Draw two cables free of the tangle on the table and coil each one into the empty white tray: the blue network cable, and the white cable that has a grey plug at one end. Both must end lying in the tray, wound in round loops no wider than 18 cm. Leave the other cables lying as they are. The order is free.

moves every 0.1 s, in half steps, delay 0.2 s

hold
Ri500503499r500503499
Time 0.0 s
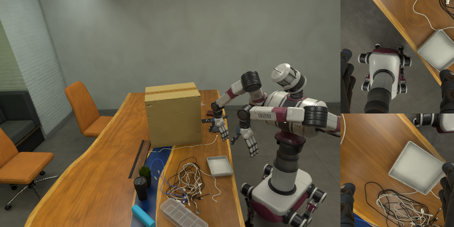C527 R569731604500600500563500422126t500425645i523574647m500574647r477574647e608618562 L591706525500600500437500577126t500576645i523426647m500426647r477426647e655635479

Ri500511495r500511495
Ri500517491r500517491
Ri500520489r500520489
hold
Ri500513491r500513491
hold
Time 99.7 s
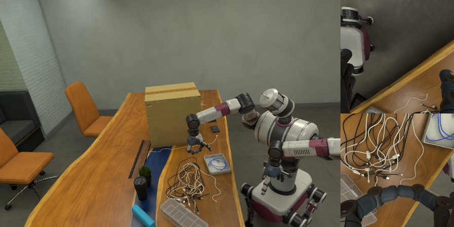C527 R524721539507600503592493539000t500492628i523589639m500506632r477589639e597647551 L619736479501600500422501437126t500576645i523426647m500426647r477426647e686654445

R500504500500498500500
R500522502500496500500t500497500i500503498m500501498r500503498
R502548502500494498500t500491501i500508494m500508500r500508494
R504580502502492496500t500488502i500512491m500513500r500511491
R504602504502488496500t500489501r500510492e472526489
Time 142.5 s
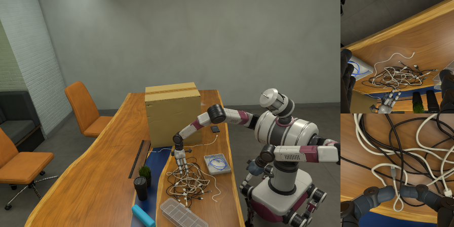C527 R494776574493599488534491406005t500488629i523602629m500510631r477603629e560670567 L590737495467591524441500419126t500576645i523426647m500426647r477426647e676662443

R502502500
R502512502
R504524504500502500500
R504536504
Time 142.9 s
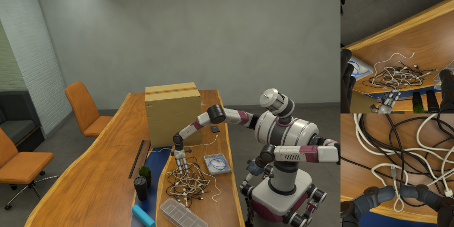C527 R494776574493599488534491406005t500488629i523603629m500511631r477603629e560670567 L590737495467591524441500419126t500576645i523426647m500426647r477426647e676662443

R504540500
R502534500
R502524500t500496500m500504500
R502514500t500494500m500506500
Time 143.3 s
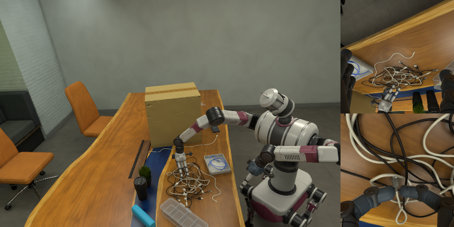C527 R495784575493599489533491406005t500488629i523603629m500511631r477603629e558673567 L590737495467591524441500419126t500576645i523426647m500426647r477426647e676662443

R502508500
R500504498
R498504498
R498506498m500502500
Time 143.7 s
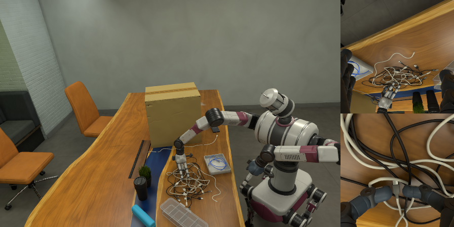C527 R495786575493599488533491406014t500483629i523603629m500515630r477603629e557675567 L590737495467591524441500419126t500576645i523426647m500426647r477426647e676661443

R498506498m500502501
R496506498
R496506498
R496506498m500503502
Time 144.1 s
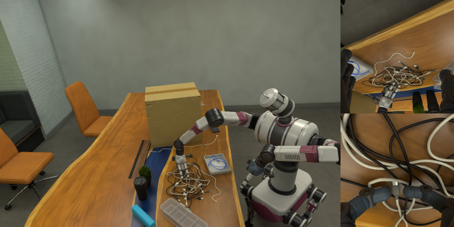C527 R495787575493599488533491406015t500482628i523603629m500515630r477603629e556676567 L591737495467591524441500419126t500576645i523426647m500426647r477426647e676662443

Rt500504501m500498502
Rt500505500m500497501
Rm500496501
Rt500505500m500495500
hold
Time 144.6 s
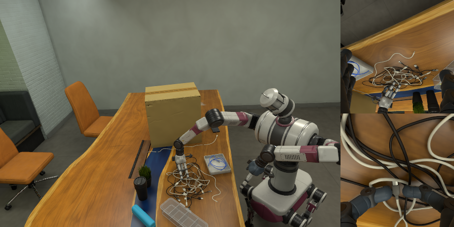C527 R495787574493599489533492406012t500484629i523603629m500514630r477603629e556677567 L591737495467591524441500419126t500576645i523426647m500426647r477426647e676662443

Rt500504500m500496500
Rt500499500m500499500
Rt500502498i500498502m500496498r500499501
Rt500505496i500494505m500490495r500496503
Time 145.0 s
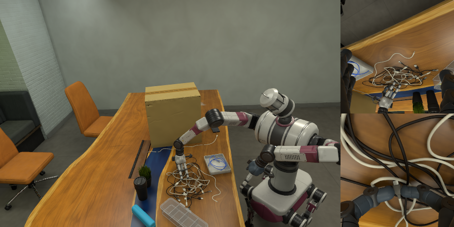C527 R495787574493599489533491406007t500487629i523603629m500512630r477603629e556677567 L591737495467591524441500419126t500576645i523426647m500426647r477426647e676662443

Rt500508495m500486493r500493506
Ri500494505r500493506
Ri500494505r500494505
Rt500508495i500494505r500494505
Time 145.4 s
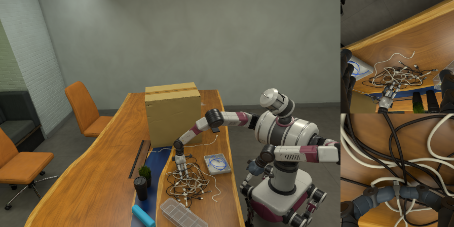C527 R494787574493599488533491406005t500487628i523598633m500511629r477598633e556677567 L591737495467591524441500419126t500576645i523426647m500426647r477426647e676662443

Ri500493505m500487493r500493505
Rt500509495
hold
Ri500495503
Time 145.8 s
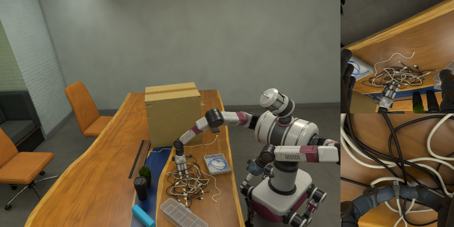C527 R495787574493599488533491406005t500487629i523593637m500510630r477593637e556677567 L591737495467591524441500419126t500576645i523426647m500426647r477426647e676662443

hold
Ri500494504
R500498502
R500488502
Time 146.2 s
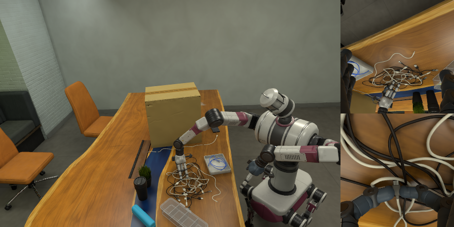C527 R495787574493599488533491406005t500487629i523591639m500510630r477591638e556677567 L591737495467591524441500419126t500576645i523426647m500426647r477426647e676662443

R498476504
R496468506
R497464512e506476510
R497462518
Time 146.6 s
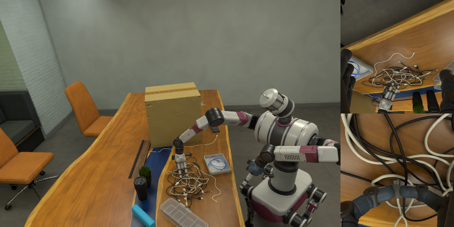C527 R494783575493599488533491406005t500487629i523586642m500510630r477587641e557675567 L590737495467591524441500419126t500576645i523426647m500426647r477426647e676662443

R497464522
R499468524
R501478520
R499486512
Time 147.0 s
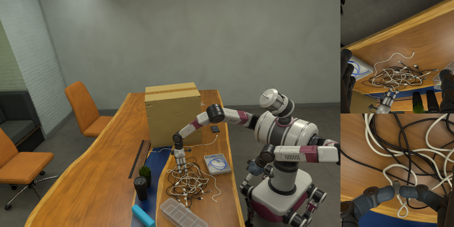C527 R494776579493599488533491406005t500487629i523586642m500510630r477587641e559670569 L590737495467591524441500419126t500576645i523426647m500426647r477426647e676662443

R498494506
hold
R500500500
hold
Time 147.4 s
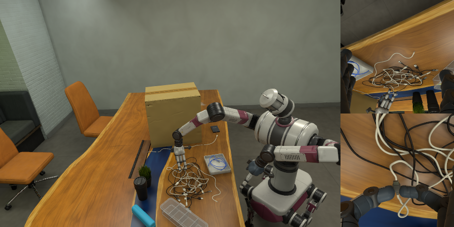C527 R494773581493599488533491406005t500487629i523586642m500510630r477587641e559667570 L590737495467591524441500419126t500576645i523426647m500426647r477426647e676662443

R500500500500498500500
R491496512500492500500
R483490525502482500500
R472482541506470502500
R464474552508460502500
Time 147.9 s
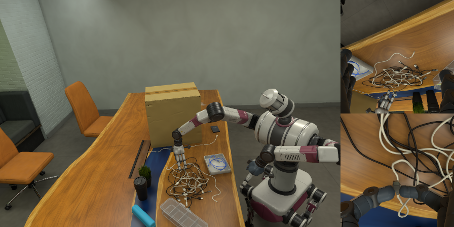C527 R493772583494599488537491408005t500487629i523586642m500510630r477587641e559667571 L590737495467591524441500419126t500576645i523426647m500426647r477426647e676662443

R461468554508454502500
R464464550508452504500
R468456541508450506500
R470450533508448506500e497494520
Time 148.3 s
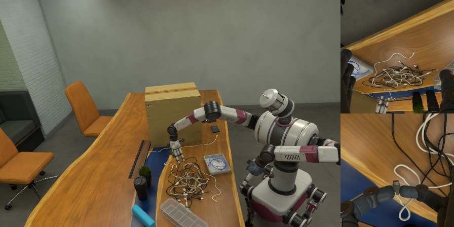C527 R486767592495599491560496420005t500487629i523586642m500510630r477587641e555669578 L590737495467591524441500419126t500576645i523426647m500426647r477426647e676662443

R473446527508446506500e500498506
R477444521508446506500e504492504
R479440515508448508500e508488498
R479436513510448508500e510486498
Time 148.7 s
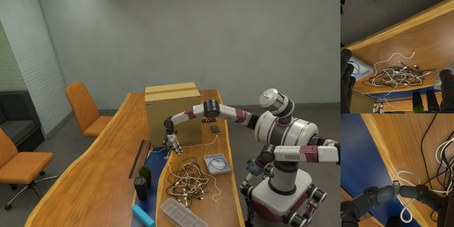C527 R479755600493600495588504453005t500487629i523586642m500510630r477587641e554668583 L590737495467591524441500419126t500576645i523426647m500426647r477426647e676662443

R480434509512448509500e508490492
R482432505512448511500e510484492
R482430501512448511500e512484491
R484428501512448511500e510484494
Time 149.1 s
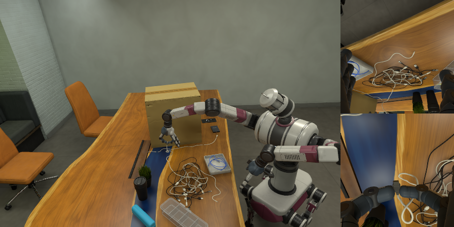C527 R475743603489599498598511486005t500487629i523586642m500510630r477587641e556665583 L590737495467591524441500419126t500576645i523426647m500426647r477426647e676662443

R484430501512448511500e512484495
R484428499512448511500e514482501
R488442499512458509500e508486502
R490458500508470506500e508490500
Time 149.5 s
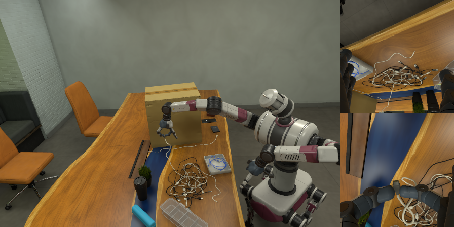C527 R471726604481598501594518530005t500487629i523586642m500510630r477587641e559661581 L590737495467591524441500419126t500576645i523426647m500426647r477426647e676662443

R494478500504484504500e502498496
hold
hold
R500500500500500500500
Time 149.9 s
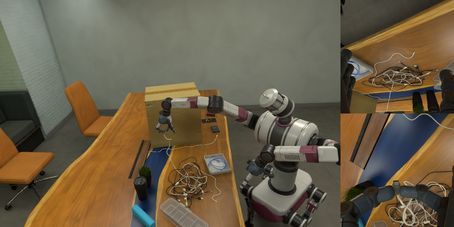C527 R469718603476597502585520549005t500487629i523586642m500510630r477587641e560659581 L590737495467591524441500419126t500576645i523426647m500426647r477426647e676662443

R500498502
R494486504500500504500
R488470507500498510500
R481450511499498518500
R475436513499498524500e514480503
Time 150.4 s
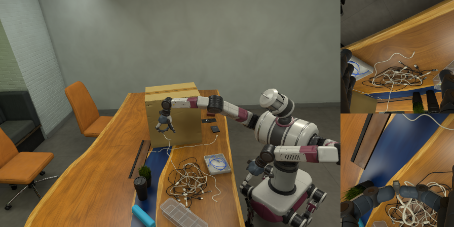C527 R469717604475597502585521549005t500487629i523586642m500510630r477587641e560659581 L590737495467591524441500419126t500576645i523426647m500426647r477426647e676662443

R473428513499498526500e514480503
R473426511499496528500e514476507
R475424511499496528500 L500500500
R478426507499496528500
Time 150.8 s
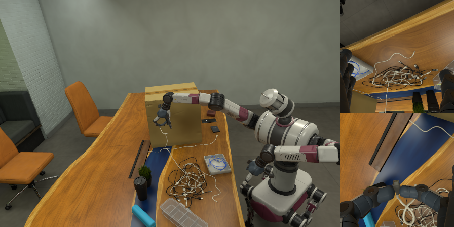C527 R464704606461592501580534550005t500487629i523586642m500510630r477587641e563655583 L590737495467591524441500419126t500576645i523426647m500426647r477426647e676662443

R480424503505490526500
R484422501513482527500
R488420497519476527500e522478495
R492420492523472525500e524480493
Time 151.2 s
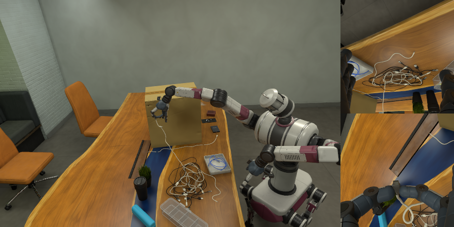C527 R458688608443582499569548554005t500487629i523586642m500510630r477587641e567650584 L590737495467591524441500419126t500576645i523426647m500426647r477426647e676662443

R497422486523472525500e527480489
R501422484523472525500e527482485
R505422480523472525500e527486479
R507426476523472523500e523492477
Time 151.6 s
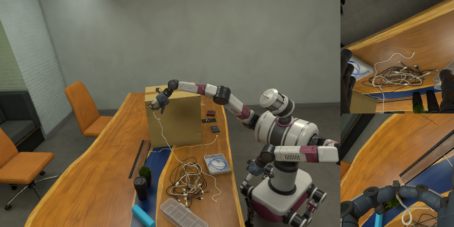C527 R456670606429570498547549573005t500487629i523586642m500510630r477587641e572645583 L590737495467591524441500419126t500576645i523426647m500426647r477426647e676662443

R511428472525474523500e521492473
R515430469525476521500e521494471
R520430465523476521500e519496471
R520434465523476519500e517500473
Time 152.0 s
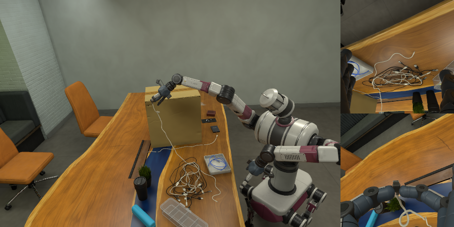C527 R457654601419558494522541589005t500487629i523586642m500510630r477587641e577643578 L590737495467591524441500419126t500576645i523426647m500426647r477426647e676662443

R515446469519480515500e511502480
R511460476513486513500e511498488
R507478488508492508500e506496494
hold
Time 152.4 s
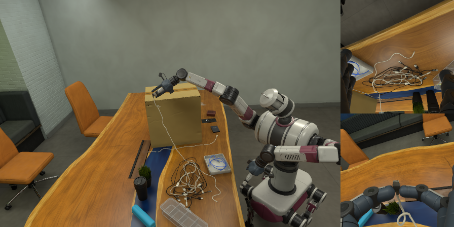C527 R461640594413548489502526596005t500487629i523586642m500510630r477587641e580643573 L590737495467591524441500419126t500576645i523426647m500426647r477426647e676662443

R500500500
hold
hold
hold
